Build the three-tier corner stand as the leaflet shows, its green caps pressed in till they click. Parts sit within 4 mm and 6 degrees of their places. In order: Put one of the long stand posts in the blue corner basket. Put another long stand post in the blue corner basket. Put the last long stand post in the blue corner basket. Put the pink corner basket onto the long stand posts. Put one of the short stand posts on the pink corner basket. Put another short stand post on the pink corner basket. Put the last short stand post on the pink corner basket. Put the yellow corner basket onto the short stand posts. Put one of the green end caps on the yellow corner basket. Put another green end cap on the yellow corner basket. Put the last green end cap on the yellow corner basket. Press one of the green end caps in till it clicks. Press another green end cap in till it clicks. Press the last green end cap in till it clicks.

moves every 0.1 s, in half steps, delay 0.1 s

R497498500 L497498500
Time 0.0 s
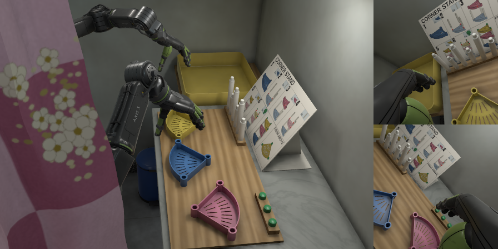C536 R496663468499600499590501543096t515488623i521606624m504606625r487607622l472604602e453650394 L492671577500600500410500457096t515512623i521394624m504394625r487393622l472396602e418642620

B502500495
B505499482
B510498464
B515497450
B518497440
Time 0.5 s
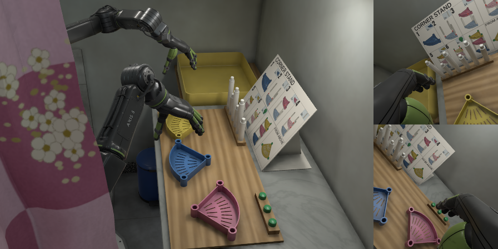C536 R495663461499600499593501536096t515488623i521606624m504606625r487607622l472604602e449650391 L499671569500600500407500463096t515512623i521394624m504394625r487393622l472396602e426642618

B519497436
L497498503 B519496436
B517496443
B513497455
B508499471
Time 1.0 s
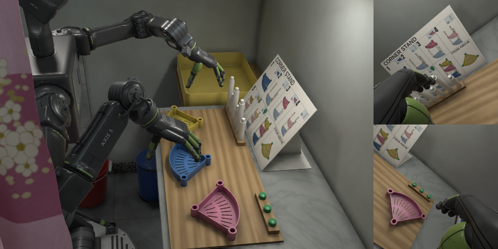C536 R492663437499600500599501514096t515488623i521606624m504606625r487607622l472604602e430651380 L521671542499600500401500485096t515512623i521394624m504394625r487393622l472396602e460642606

B503500487
hold
hold
hold
hold
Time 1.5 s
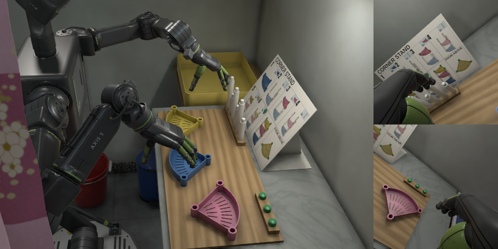C536 R490663434499600500599501511096t515488623i521606624m504606625r487607622l472604602e425650378 L522670538500600500401500489096t515512623i521394624m504394625r487393622l472396602e467642603

hold
hold
hold
hold
hold
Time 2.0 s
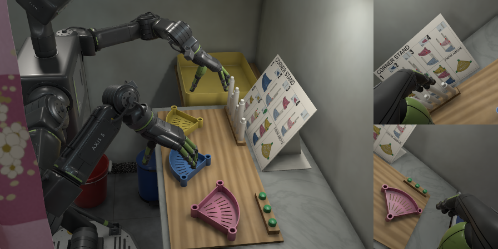C536 R490663434499600500599501511096t515488623i521606624m504606625r487607622l472604602e425650378 L523671538500600500401500489096t515512623i521394624m504394625r487393622l472396602e467642603

hold
hold
hold
Lr500504501
Li501500500m501500500r500524499l501512505
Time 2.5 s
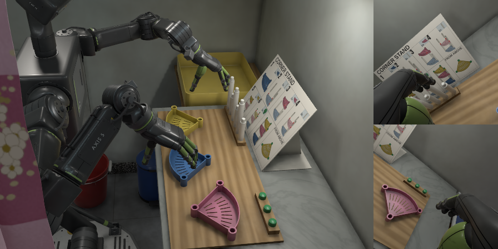C536 R490663434499600500599501511096t515488623i521606624m504606625r487607622l472604602e425650378 L523671538500600500401500489096t515512623i521394624m504394625r487393622l472396602e467642603

Li502500500m502500500r501557481l505543504
Li502500500r502558455l507562480
Lr503535451l505548456
Lr501510470l502519459
Lr501501490l500501478
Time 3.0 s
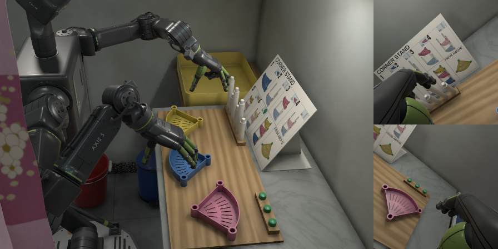C536 R490663434499600500599501511096t515488623i521606624m504606625r487607622l472604602e425650378 L523671538500600500401500489096t515512623i523395624m506394625r490460575l479463574e467642603

Ll500499493
Lr500499496l501499496
Lr500499496
Lr500500498
Lr500500499
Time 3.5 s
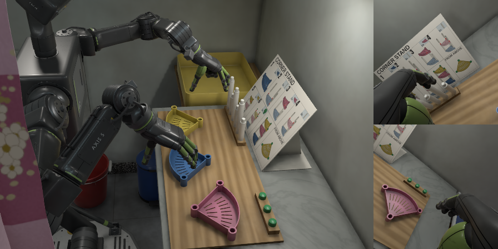C536 R490663434499600500599501511096t515488623i521606624m504606625r487607622l472604602e425650378 L523671538500600500401500489096t515512623i523394624m506394625r490460567l479461559e467642603

Rr500498500
Ri501500500m501500500r500475500l501490505
Ri502500500m502500500r501445484l504460505
Ri502500500r502442458l507438483
Rr502465448l506450456
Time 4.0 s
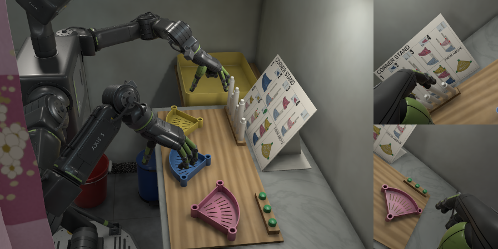C536 R490663434499600500599501511096t515488623i523605624m505606625r488561613l475574609e425650378 L523671538500600500401500489096t515512623i523394624m506394625r490460567l479461559e467642603

Rr501489468l503479457
Rl500499478
Rr501500498l500501494
Rr501500498
Rr500500498l501500498
Rr500500497l500500497
Rl500500498
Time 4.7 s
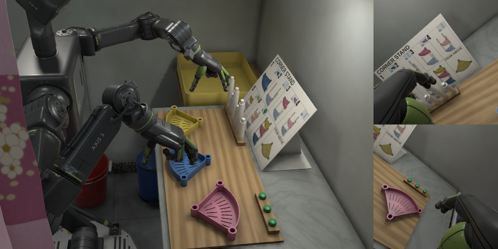C536 R490663434499600500599501511096t515488623i523606624m506606625r490540569l479539562e425650378 L523671538500600500401500489096t515512623i523394624m506394625r490460567l479461559e467642603

hold
hold
hold
hold
hold
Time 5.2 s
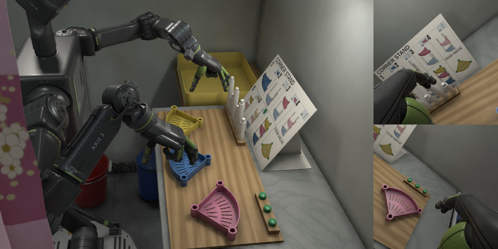C536 R490663434499600500599501511096t515488623i523606624m506606625r490540567l479539560e425650378 L523671538500600500401500489096t515512623i523394624m506394625r490460567l479461559e467642603

hold
hold
hold
hold
hold
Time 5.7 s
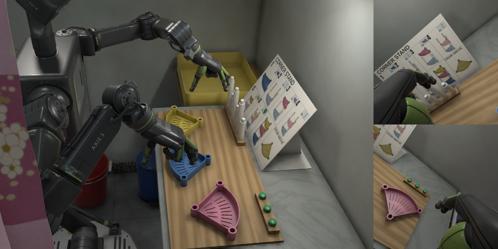C536 R490663434499600500599501511096t515488623i523606624m506606625r490540567l479539560e425650378 L523671538500600500401500489096t515512623i523394624m506394625r490460567l479461559e467642603

hold
hold
hold
hold
hold
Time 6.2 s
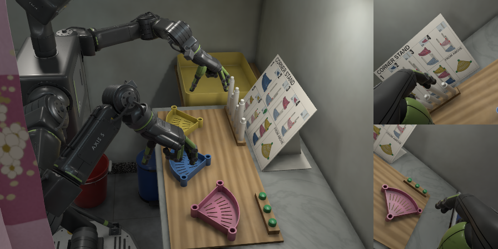C536 R490663434499600500599501511096t515488623i523606624m506606625r490540567l479539560e425650378 L523671538500600500401500489096t515512623i523394624m506394625r490460567l479461559e467642603

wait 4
Rt500504501i500494501m500495500 L509500508t500496501i500506501m500505500
Rt500512501i500485501m500488500 L520504516t500488501i500515501m500512500
Rt500512501i500486501m500488500 L529506525t500488501i500514501m500512500
Rt500513500i501489500m500488500 L533508526t500487500i501511500m500512500
Rt500512500i501489500m500488500 L541512530t500488500i501511500m500512500
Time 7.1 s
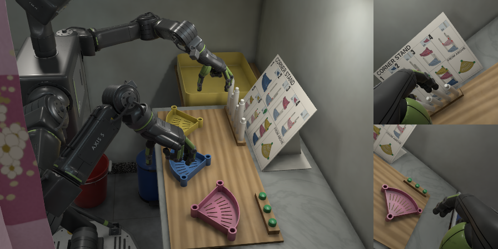C536 R490663434499600500599501511077t515500624i523591626m506594625r490540567l479539560e425650378 L528672541499600500401499489078t515500624i523409626m506406625r490460567l479461559e467643603

Rt500513500i500490500m500488500 L546516535t500487500i500510500m500512500
Rt500513500i500489500m501488500 L551516537t500487500i500511500m500512500
Rt500511500i500495500m501489500 L551518537t500489500i500507500m501512500
Rt500503500i500494500m500495500 L552518535499500499500t500492500i500506500m501505500
Rt500502500m500496500 L551518534t500498500i500504500m500504500
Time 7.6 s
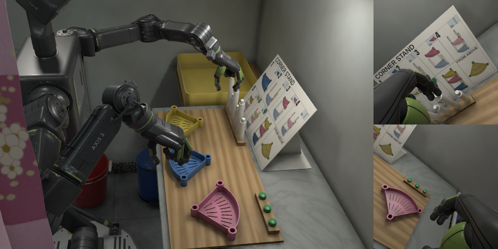C536 R490663434499600500599501511042t515519624i524576626m507575625r490540567l479539560e425650378 L541677550499600500401499489041t515481624i524425626m506425625r490460567l479461559e467645604

L549518532t500502500i500502500m500501500
Rt500511498i499494499m500493498r500500498l500501498 L545518528t500495499i500504499m500505499r500500499
Rt500504499i500498499m500498499r500501499l500500499 L535518522t500498500i500501500m500501500
Rt500499500i500501500m500501500 L526520516t500494499i500503499m500503499
Rm500503501r500500501l500500501 L516520512t500501500i500499500m500499500
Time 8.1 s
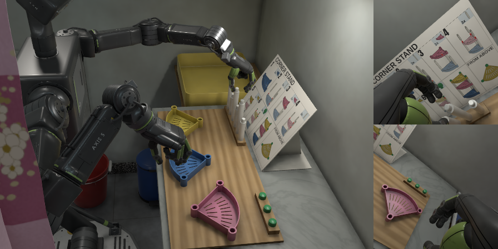C536 R490663434499600500599501511030t515525623i523570625m506570624r490540565l479539559e425651378 L553682557499600500401499489033t515477624i524429625m507429625r490460566l479461559e468647601

L509518508
L504510504
hold
hold
L496498502
hold
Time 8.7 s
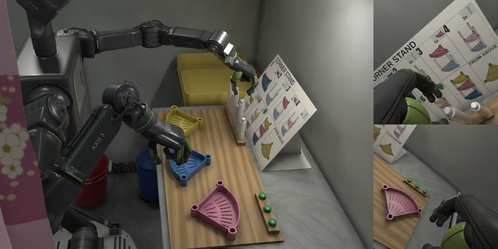C536 R490663434499600500599501511036t515521624i524572625m506573625r490540566l478539560e425651378 L556686559500600500401500489035t515478624i524429625m507428625r490460566l479461559e469649599

hold
R496498502 L497498503
R494496503 L496496504
hold
hold
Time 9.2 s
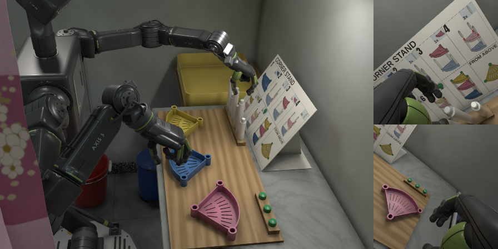C536 R490663434499600500599501511036t515521624i524572625m506573625r490540566l478539560e425651378 L556686559500600500401500489035t515478624i524429625m507428625r490460566l479461559e469649600

hold
hold
hold
hold
hold
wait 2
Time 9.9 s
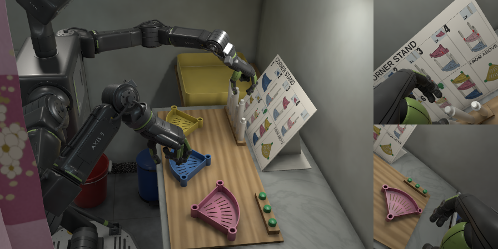C536 R490663434499600500599501511036t515521624i524572625m506573625r490540566l478539560e425650378 L556686559500600500401500489035t515478624i524429625m507428625r490460566l479461559e469649600

hold
hold
hold
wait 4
L496516502t500498500i500502500m500502500
L497536500t500497500i500501500m500501500
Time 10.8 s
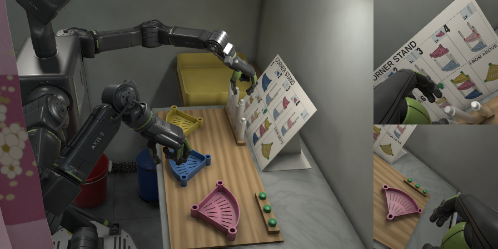C536 R490663434499600500599501511036t515521624i524572625m506573625r490540566l478539560e425650378 L556686559500600500401500489035t515478624i524429625m507428625r490460566l479461559e469649600

L499548501t500493499i499503499m500503499r500500498l500500498
L499552501t500499500i500501500m500501500r499500500l500500501
L499548501t500496500i500502500m500502500r500500499l500500499
L497536503t500501501i500499501m500499501r500500501l500500501
L497518500t500495499i500502500m500502500r500499499l500500499
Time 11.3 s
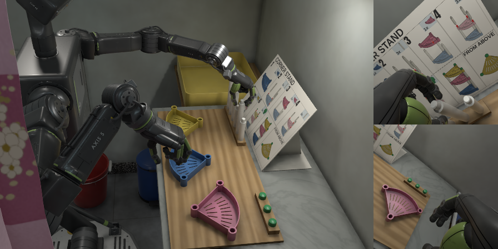C536 R490663434499600500599501511036t515521624i524572625m506573625r490540566l478539560e425650378 L556699559500600500401500489027t515473624i524431625m506431625r490460565l479461558e468655600

Lt500503500i500499500m500500501r500500501l500500501
hold
L497498503t500498501i500504500m500505500
Lt500497500i500504500
Lt500496500i500504500m500506499
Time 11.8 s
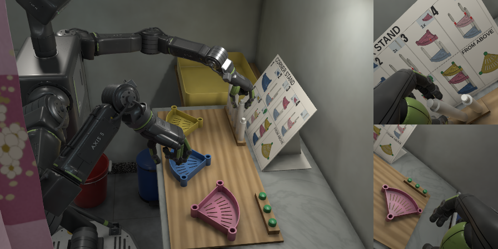C536 R490663434499600500599501511036t515521624i524572625m506573625r490540566l478539560e425650378 L556701559500600500401500489024t515473624i524433625m506434625r490460566l479461559e468656600

Lt500496500i500504500m500505500
Li500504500m500505500
Lt500501500i500505500m500499500
Lt500499500i500501500m500501500
Lt500493498i500501499m500503499r500500499l500500499
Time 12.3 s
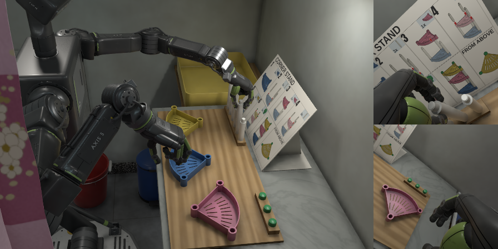C536 R490663434499600500599501511036t515521624i524572625m506573625r490540566l478539560e425650378 L556701559500600500401500489017t515471625i524438626m507439625r490460566l479461559e468656600

Lt501491498r500500497l501500497
Lt500494499
Li499503500r500500497l501500497
Lt500495499r500500497
Lt500494498i499503499l500500498
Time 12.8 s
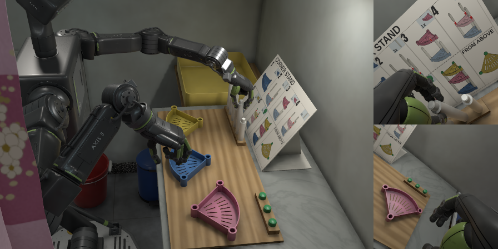C536 R490663434499600500599501511036t515521624i524572625m506573625r490540566l478539560e425650378 L556701559500600500401500489016t515469625i524438626m507439625r490460562l479461556e468656600

Lr500499498l500499498
L499494501m499503498r500499498
L496474502
L494450500
L484434496r499499499
L471432490
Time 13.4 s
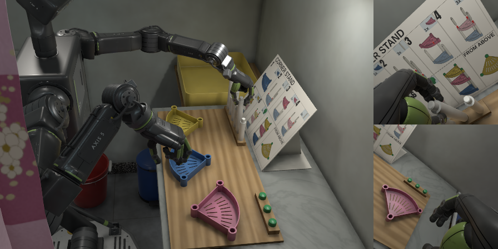C536 R490663434499600500599501511036t515521624i524572625m506573625r490540566l478539560e425650378 L556696559500600500401500489016t515469624i523438625m506439625r490460559l479460554e468654600

L453448480e493486516
Re500502500 L437472471e489498520
L422492457e491506516
L419500446t500493498i500503499r500499499l500499499
L422506434500504500500i500504499m500504499
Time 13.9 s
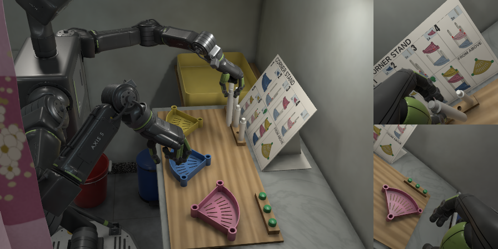C536 R490662434499600500599501511036t515521624i524572625m506573625r490540566l478539560e425650378 L542685551500600500401500489016t515469624i523438625m506439625r490459559l479460553e466650605

L427502426500508500500t500492498r500499498l500499498
L434500419499510501500r500499498
L439498416500512503500t500494499i499503499m500503499
L442498413501514501500t500495499
L445496413500514500500r500500501l501501501
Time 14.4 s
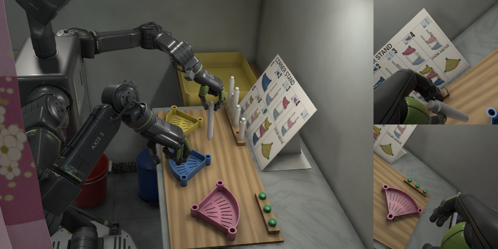C536 R490663434499600500599501511036t515521624i524572625m506573625r490540566l478539560e425650378 L523686530500600500400500496015t515469624i524438625m506439625r490457557l478458551e469651599

L446496411499514501500
L446496411499514501500
L445496410500514500500e519502430
L445498413500514500500e516504425
L451500421500510500500
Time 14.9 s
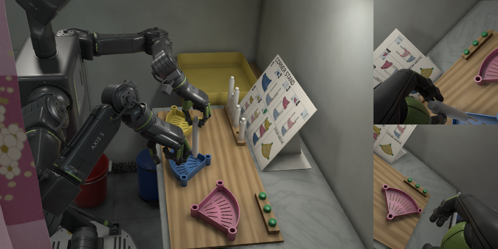C536 R490663434499600500599501511036t515521624i524572625m506573625r490540566l478539560e425650378 L509686505500600500400500509016t515469624i523438625m506439625r490458558l479459552e474650583

L458504433500508500500
L472512457
L485518481497502500500
L493512496
hold
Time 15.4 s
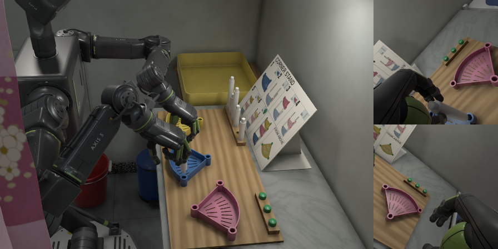C536 R490663434499600500599501511036t515521624i524572625m506573625r490540566l478539560e425650378 L501689489500600500401500515016t515469624i523438625m506439625r490458558l479459552e476651570

hold
L499498501
hold
hold
hold
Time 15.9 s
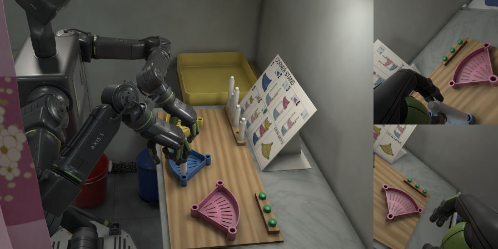C536 R490663434499600500599501511036t515521624i524572625m506573625r490540566l478539560e425650378 L501689490500600499401500516016t515469624i523438625m506439625r490458558l479459552e476651571

hold
hold
hold
hold
hold
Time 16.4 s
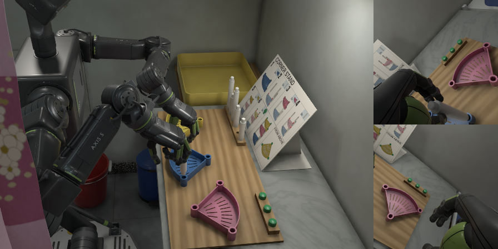C536 R490663434499600500599501511036t515521624i524572625m506573625r490540566l478539560e425650378 L501689490500600499401500516016t515469624i523438625m506439625r490458558l479459552e476652571

hold
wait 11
L501506499501500501500
L504512498503500503500
L503516500
L500518500
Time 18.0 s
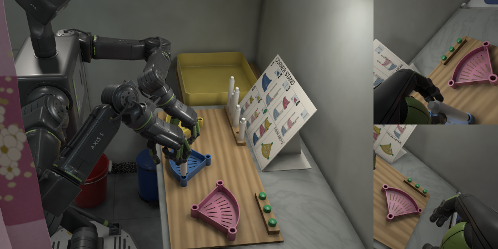C536 R490663434499600500599501511036t515521624i524572625m506573625r490540566l478539560e425650378 L501691489499600500401499516016t515469624i523438625m506439625r490458558l479459552e476652570

L497524503
L497524503
L499514501
hold
hold
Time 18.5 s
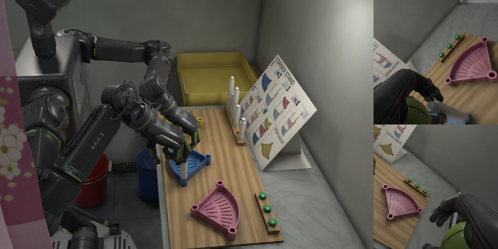C536 R490663434499600500599501511036t515521624i524572625m506573625r490540566l478539560e425650378 L502697489499600501401499516016t515469624i523438625m506439625r490458558l479459552e476655570

hold
L497500503t500497500i500501500m500501500
Lt501500500i500500501m500501500
Lt500502500i500498500m500498500
Lt500504500i500496500m500496500
Lt500506500i500493500m500491500r500500502l500500502
Lt500504500i500495500m500493500r500500503l500501502
Li500498500r500499504l501503503
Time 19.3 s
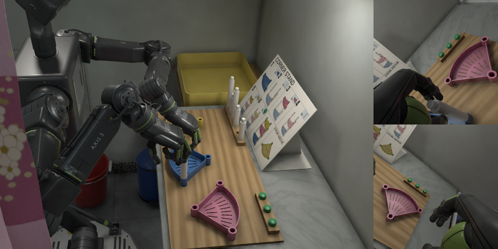C536 R490663434499600500599501511036t515521624i524572625m506573625r490540566l478539560e425650378 L502697489499600501401498516025t515474625i524433625m506434625r490458558l479459553e476655570

Lr500502505l501502503
L497484503t500503500i500497500m500497500
L497458503r500502503l500500502
L497434503i500498500e503472494
L500420506r500500502l500500502
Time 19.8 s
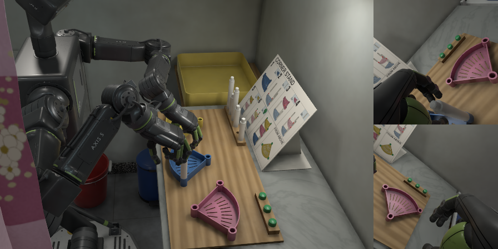C536 R490663434499600500599501511036t515521624i524572625m506573625r490540566l478539560e425650378 L501693489498600501401498516034t515477624i524429625m506428625r490460564l479462557e476653570

L508422515r500500501
L518432531
L531448549l500499501e494454544
L543464568500498500500e490462560
L551482581500496500500
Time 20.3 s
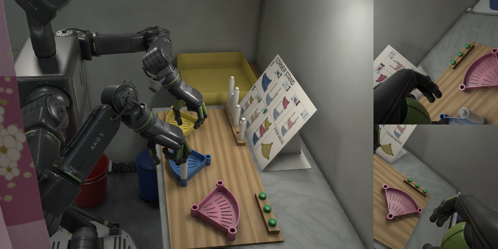C536 R490663434499600500599501511036t515521624i524572625m506573625r490540566l478539560e425650378 L506675495499600501401498516035t515478624i524428625m506428625r490460566l479461559e476642575

L553498583500494500500
L556506586499492499500
L556508586499492499500
L554510589500492500500
L551510589501490499500
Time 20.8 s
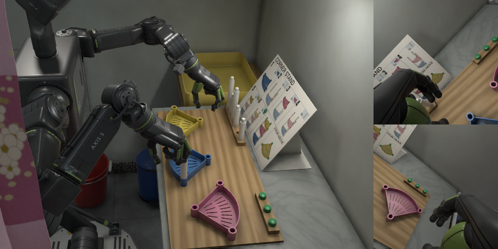C536 R490663434499600500599501511036t515521624i524572625m506573625r490540566l478539560e425650378 L521674518499600500400499510035t515478624i524428625m506428625r490460566l479461560e472642592

L549510590500490497500
L547510591499490499500
L547510591499490499500
L545510592500490497500
L544512593501490499500
